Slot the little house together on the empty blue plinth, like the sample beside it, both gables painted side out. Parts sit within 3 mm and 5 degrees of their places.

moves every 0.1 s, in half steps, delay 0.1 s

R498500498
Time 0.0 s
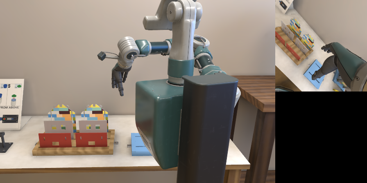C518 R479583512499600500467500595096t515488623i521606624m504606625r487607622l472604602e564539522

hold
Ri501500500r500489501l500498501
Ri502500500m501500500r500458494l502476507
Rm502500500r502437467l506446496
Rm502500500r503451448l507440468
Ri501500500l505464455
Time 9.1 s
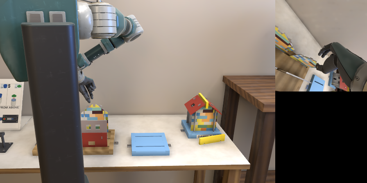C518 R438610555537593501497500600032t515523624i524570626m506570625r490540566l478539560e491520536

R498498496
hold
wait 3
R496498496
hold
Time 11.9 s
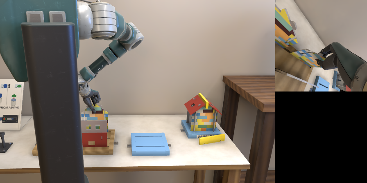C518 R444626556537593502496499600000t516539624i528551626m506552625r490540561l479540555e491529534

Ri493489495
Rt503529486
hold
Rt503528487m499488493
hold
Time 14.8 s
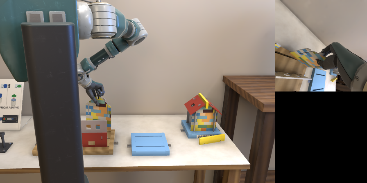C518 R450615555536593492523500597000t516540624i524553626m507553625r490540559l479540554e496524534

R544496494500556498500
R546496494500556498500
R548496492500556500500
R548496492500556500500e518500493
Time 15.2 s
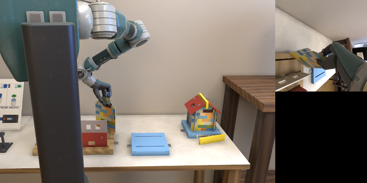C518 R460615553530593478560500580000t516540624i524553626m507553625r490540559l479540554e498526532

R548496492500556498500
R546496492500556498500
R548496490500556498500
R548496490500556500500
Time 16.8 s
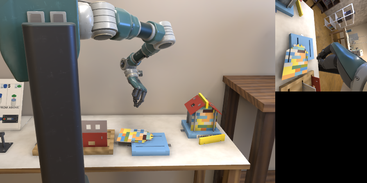C518 R500614546473592471574501433000t516547622i524551625m507549623r490540559l479540554e525525517

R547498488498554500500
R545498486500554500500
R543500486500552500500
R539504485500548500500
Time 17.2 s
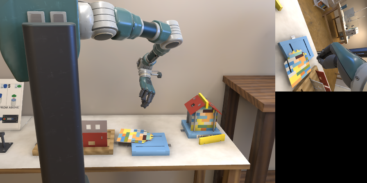C518 R509614544463592484541501409000t516547622i524551625m507549623r490540559l479540554e531524510

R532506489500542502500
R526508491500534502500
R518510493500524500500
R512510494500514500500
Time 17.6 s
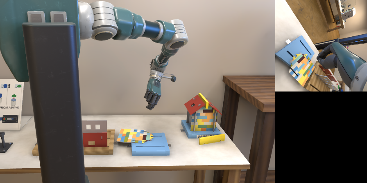C518 R516616543459591495514500401000t516547622i524551625m507549623r490540559l479540554e536523506

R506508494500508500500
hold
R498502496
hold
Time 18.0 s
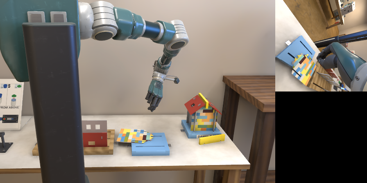C518 R517618543459591497508500400000t516547622i524551625m507549623r490540559l479540554e536523505

hold
hold
R492500498500502500500t499488503i500509501m501510503r500500504l500499504
R484506499500504498500t498482502i501511500m501516502
R474512501500504498500t498477502i502517500m499518502r500500504
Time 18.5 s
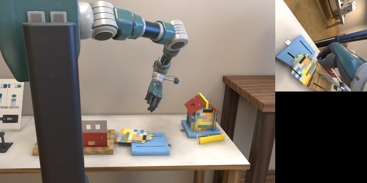C518 R516618543459591497507500400000t517543623i524555626m507553624r490540562l479539556e536524505

R464518505500506498500t499478501i500518500m499519501l500500502e481510521
R452524506498508496500t500481500i499519500m499518500r500500502e477518521
R444526508498510496500t500487500i498513500m500513500r500500502l501500502e475522521
R444530506498510496500e473524521
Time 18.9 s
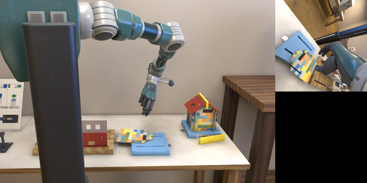C518 R508623545461592498502499400047t515516624i524578626m506578625r490540565l478539559e533526508

R444528508500510496500
R444528508498510496500
R444528508498510496500
R444530508500510496500
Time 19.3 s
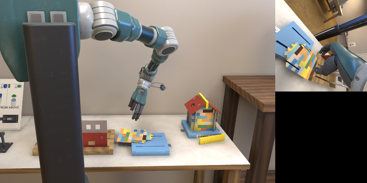C518 R496629547463593499495497400056t515511624i523582626m506582625r490540566l479539560e527531513

R444530506500510496500
R450530506498508496500
R456530506498508498500
R460532504500506498500
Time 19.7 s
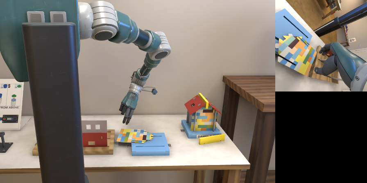C518 R485636549466594500488496401056t515511624i523582626m506582625r490540566l479539560e520536516

R466532503500506498500
R468532503500506498500
R470532503500506498500
R472530501500504498500
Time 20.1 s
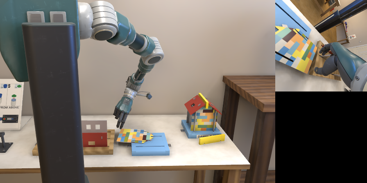C518 R478643551467594502483496401056t515511624i523582626m506582625r490540566l479539560e514542519

R478524501500504498500
R484516501
R490508500
R494504498
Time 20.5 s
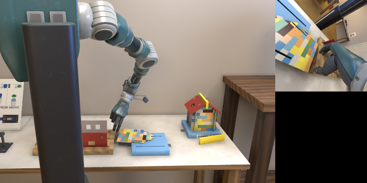C518 R474648552468595502481496402056t515511624i523582626m506582625r490540566l479539560e508547520

hold
hold
hold
R498502496500502498500
R498508496
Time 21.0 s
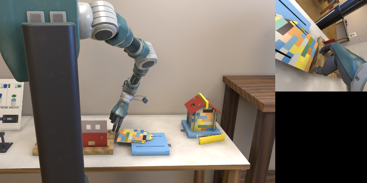C518 R474649552468595502481496402056t515511624i523582626m506582625r490540566l479539560e507547520

R498516496500502500500
R498520494502502500500
R500518494502504500500
R504512496502504500500
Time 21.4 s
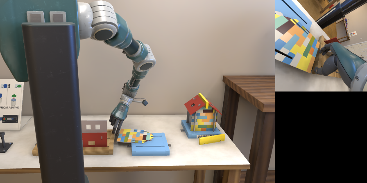C518 R473653551469595503479496402056t515511624i523582626m506582625r490540566l479539560e505550520

R510506500502508500500
R514500503500512500500
R522498507500516500500
R524498509500520498500
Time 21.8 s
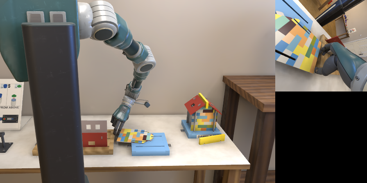C518 R476654552469595505473496404056t514511624i523582626m506582625r490540566l479539560e505551519

R524498507500524498500
R524498507500524500500
R526496505502522500500
R524496505502522500500
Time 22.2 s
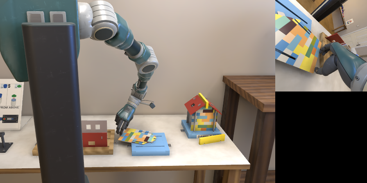C518 R481654555470595510457496410056t514511624i523582626m506582625r490540566l479539560e508551517

R526498503500522500500i501500499
R524498503500522500500
R526498501500522500500
R526498499500522500500
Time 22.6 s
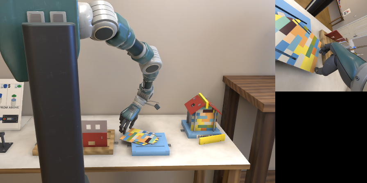C518 R487654556472595515443496418056t514511624i524582625m506582625r490540566l479539560e512551515

R526498499500522500500
R526498497500522500500t502499501
R526500497502524500500i500500501
R526498495502524500500
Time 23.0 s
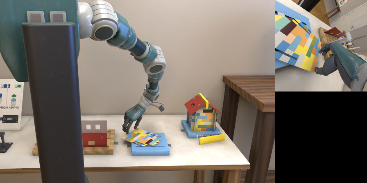C518 R493654557475595519430496429056t514512624i524583625m506582625r490540566l479539560e516550512

R526498493500522498500
R526500493500522500500t503499500i501499500
R524500493500522500500
R526500491500522500500
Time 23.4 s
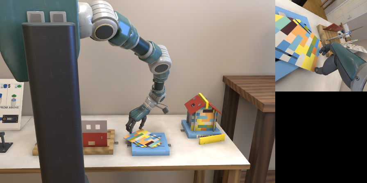C518 R499654557478595523419496442056t514511625i524583626m506582625r490540566l479539560e521549508

R524500489500522500500i500499500
R524500489500522500500
R525500487500522500500t502499499i500499500
R525500487500522500500
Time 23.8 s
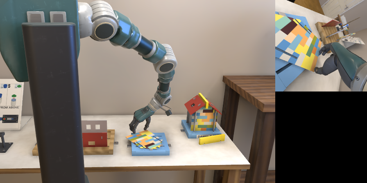C518 R504654555482595526411496456056t515511625i524583625m506582625r490540566l479539560e526548504

R523500485500524500500
R523498483500524500500i500499500
R523498483500522498500
R521498483500522498500i500499500
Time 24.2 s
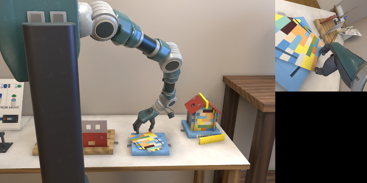C518 R510654553487595528404496471056t515511624i524582625m506582625r490540566l479539560e531545500

R519500483502522500500t502499501
R521500481502522500500
R519498479500522500500e515488487
R519498479500522500500e512486490
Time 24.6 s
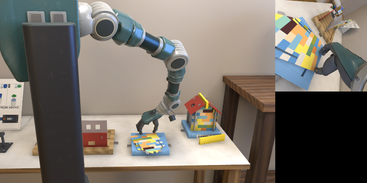C518 R515654550492595531401496487056t515511624i524582625m506582625r490540566l479539560e535542496

R517500481500522500500t502500500e513492486
R517500481500522500500i500501500
R513498480500518500500
R513498480500516500500
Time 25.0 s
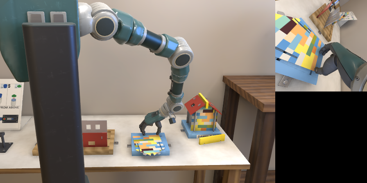C518 R519654547497595531400496503056t515511624i524582625m506582625r490540566l479539560e539539493

R509498484500514500500
R506498488500512500500
R504490496502508500500
R502480500
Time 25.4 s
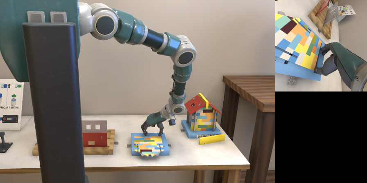C518 R521654544500595531401496513056t516511624i524582625m506582625r490540566l479539560e541537490

R500462502500502500500t500499500
R498446500t499500500
R498434500t498500500
R498434498
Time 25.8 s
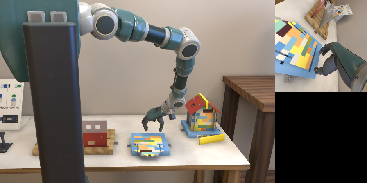C518 R522645545501595531401496514056t516511624i524582625m506582625r490540566l479539560e544530490

R498448498
R498464498
R498482498
hold
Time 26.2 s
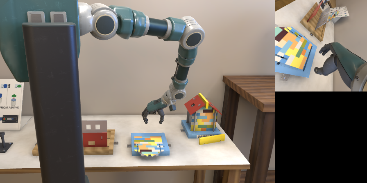C518 R522635545501595531401496514056t515511624i524582625m506582625r490540566l479539560e546519489

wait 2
R498500496
R500504488502496494500
R501512474503490486500
R502520458503482476500
